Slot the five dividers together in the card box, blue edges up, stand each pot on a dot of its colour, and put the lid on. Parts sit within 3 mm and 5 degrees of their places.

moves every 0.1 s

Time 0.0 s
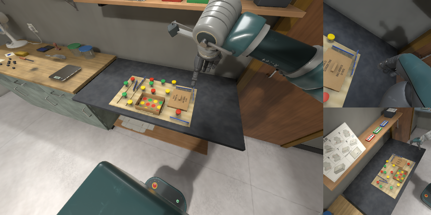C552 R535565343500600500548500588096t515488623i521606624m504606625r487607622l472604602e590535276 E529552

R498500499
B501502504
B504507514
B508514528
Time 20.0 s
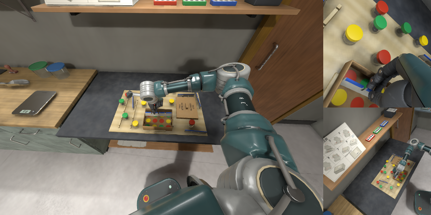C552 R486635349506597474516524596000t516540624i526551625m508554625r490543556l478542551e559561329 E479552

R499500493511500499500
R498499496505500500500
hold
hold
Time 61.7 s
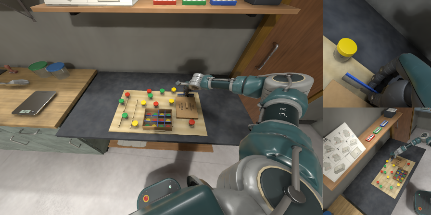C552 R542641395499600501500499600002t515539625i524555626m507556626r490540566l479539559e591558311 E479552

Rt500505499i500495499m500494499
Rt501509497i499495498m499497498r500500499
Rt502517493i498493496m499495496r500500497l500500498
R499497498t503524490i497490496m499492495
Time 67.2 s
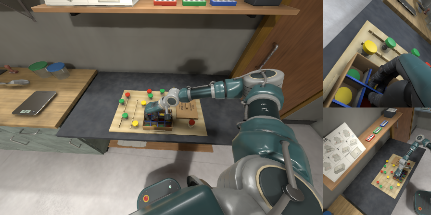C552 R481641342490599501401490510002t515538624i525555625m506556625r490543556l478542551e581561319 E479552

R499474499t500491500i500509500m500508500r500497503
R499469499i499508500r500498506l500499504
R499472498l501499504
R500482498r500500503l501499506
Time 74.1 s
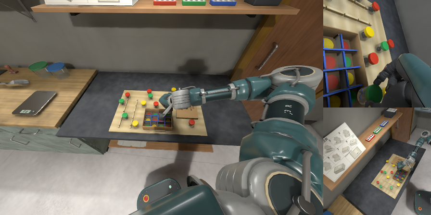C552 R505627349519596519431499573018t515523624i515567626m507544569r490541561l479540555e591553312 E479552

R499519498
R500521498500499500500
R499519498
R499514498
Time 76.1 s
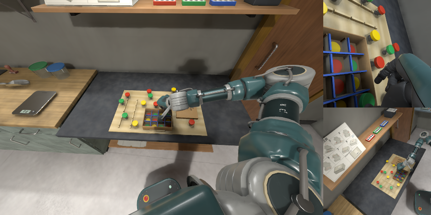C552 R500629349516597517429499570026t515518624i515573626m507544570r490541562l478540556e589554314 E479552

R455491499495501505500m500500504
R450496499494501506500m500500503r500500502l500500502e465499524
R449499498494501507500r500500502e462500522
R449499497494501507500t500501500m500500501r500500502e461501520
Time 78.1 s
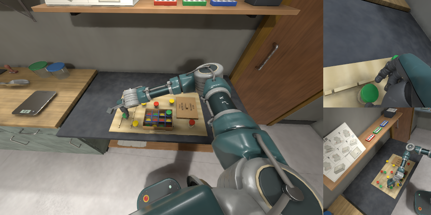C552 R440636346491599493433499574025t515519624i515575625m507544574r490540566l479539560e541563333 E479552

R500510499
hold
R499502499
R499500499
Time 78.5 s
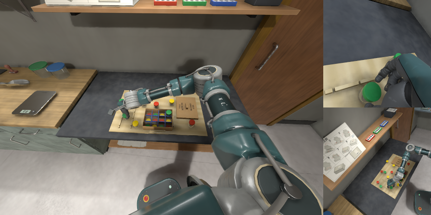C552 R440638347491599493433499574026t515519624i515575625m507544574r490540566l479539560e541565332 E479552

hold
Rt500503500i500498500
Rt500505500i500496500
R500500499500500499500
Rt500504500i500496500
Rt500504500i500497500
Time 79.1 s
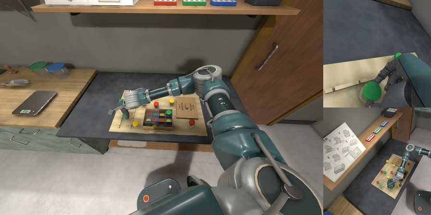C552 R440638347492599493433500574019t515524624i515572625m507544574r490540566l479539560e541565332 E479552

Rt500504500i500497500
Rt500502500i500498500
Rt500503499i500497499m500500497r500500498l500500498
R500498499t501504499i501495499r500500497
R505488497m500500497r500500497l500500497
R511475495499500501500m500500497r500500497e517485500
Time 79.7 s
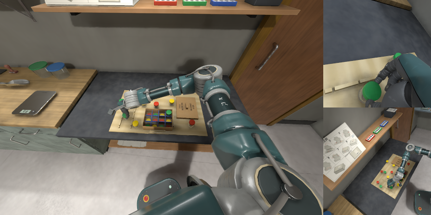C552 R441637346492599493433500574017t515525624i515570625m507544571r490540564l479540558e542564332 E479552

R522465491498500503500i500496500r500501498l500500498e529479498
R532463487497500503500m500500498r500501498e542478495
R543474483496500504500e552488489
R549488480495500505500e558496483
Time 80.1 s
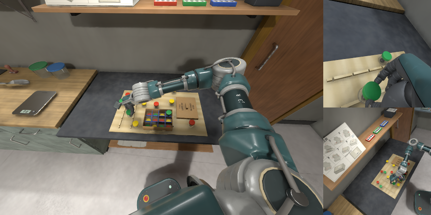C552 R454624342487599489433499574017t515525624i515570625m507544569r490541561l479540556e558557330 E479552

R550500480495500505500e558501478
R546505481495500504500e552503476
R538507484496500503500e542503477
R529508487e532502481
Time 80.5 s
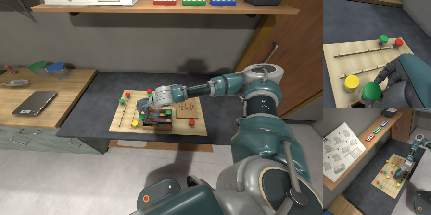C552 R472624334480597483433499574017t515525624i515570625m507544569r490541561l479540556e579558321 E479552

R516505492499499501500
R505502496
R500500499
hold
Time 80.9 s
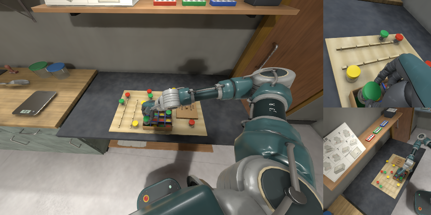C552 R477626333479596482432499574017t515525624i515570625m507544569r490541561l479540556e583558318 E479552

hold
R500502498
R500505498
R499512498
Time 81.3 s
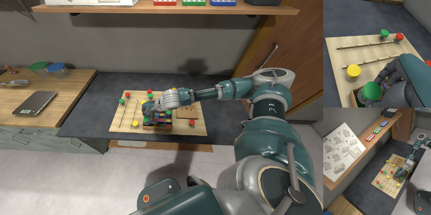C552 R477627333479596482432499574017t515525624i515570625m507544569r490541561l479540556e583559318 E479552

R499518498t499504499l500501499
R499521499
R500519499
R500514499
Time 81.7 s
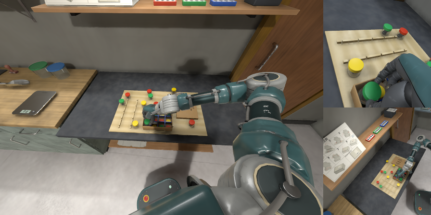C552 R477634333479596482432499574017t514525624i515570625m507544569r490541561l478540555e582563318 E479552

R500509499
R499504499
hold
hold
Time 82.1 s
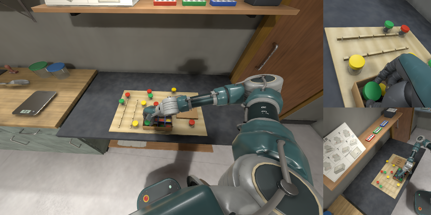C552 R477637333479596482432499574017t514525624i515570625m507544569r490541561l478541555e582565318 E479552

hold
Rt500502500i500498500
R500500499500499500500t500500501i500499500
Rt500499500i500501500
R500500499500499500500t500498500i500502500
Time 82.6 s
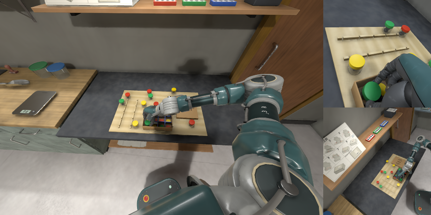C552 R477637333479596482432499573019t514524625i515571626m507544569r490541561l478541555e582564318 E479552

Rt500498499i500503500
Ri500502500
R500498499m500500503r500500502l500500502
R501495500t501499501m500500504l501498503
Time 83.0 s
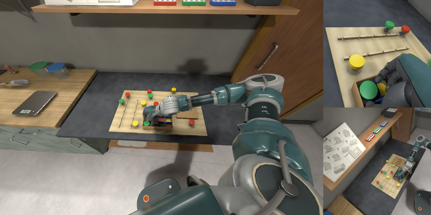C552 R477637333479596482431499573022t514522624i515574626m507544570r490541562l478540556e582564318 E479552

R501486501i500499500m500500504
R500477502501499499500m500500503r500500502l500499503e503484500
R499477510502496498500
R498485519503493497500r500500502
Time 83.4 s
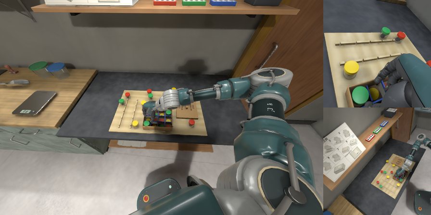C552 R477629335481597483430499571022t515521625i515573626m507543574r490541564l478539559e583559319 E479552

R497493532504488496500r500500502
R496498542506485496500
R495499548507483496500
R495499548507483495500
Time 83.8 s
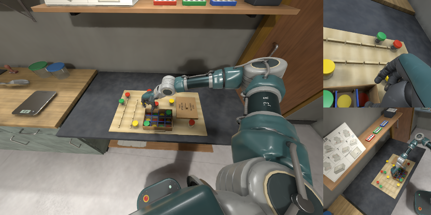C552 R476628355490599488416498554022t515521625i515573626m507543574r490541566l478539559e576553322 E479552

R496498547507483495500
R496499546507482496500
R496500547508482497500
R496500547509483498500
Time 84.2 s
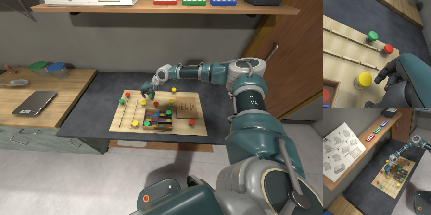C552 R475627375498600497405499532022t515521625i515573626m507543574r490541566l478539559e566555327 E479552

R497500547509483498500
R497500544508483498500e465516510
R497502537507485498500
R497504529507488499500
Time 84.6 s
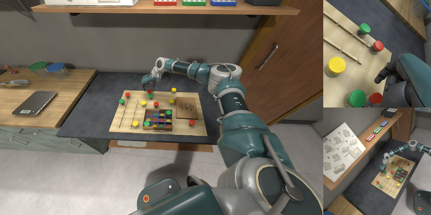C552 R474628393500600508400499510022t515521625i515573626m507543574r490541566l478539559e554562330 E479552

R499511522505493499500
R499515517503497500500
R499511510501499500500
hold
